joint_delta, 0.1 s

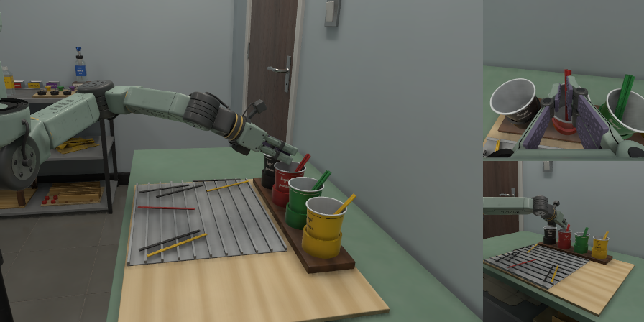R joints -73 97 82 123 137 63 -72, 837 99 157, 88 11 -46, 13 -99 2, 9. Torso joints 517. Base. Camera 539 -736 455, 20 92 -35, 98 -20 4

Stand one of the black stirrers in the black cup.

R463541450482311501591500 B500500500
